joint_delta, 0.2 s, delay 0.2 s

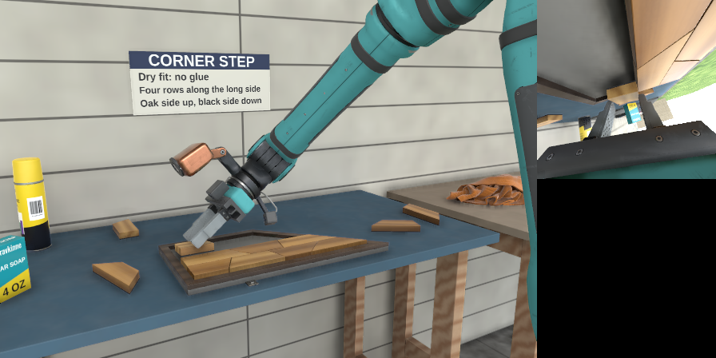R joints -32 8 120 62 62 -111, 488 476 49, -32 72 -62, -94 -33 10, 42. Camera -312 429 325, 97 -12 -20, -12 -99 -1

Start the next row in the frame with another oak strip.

R498504505505494491488
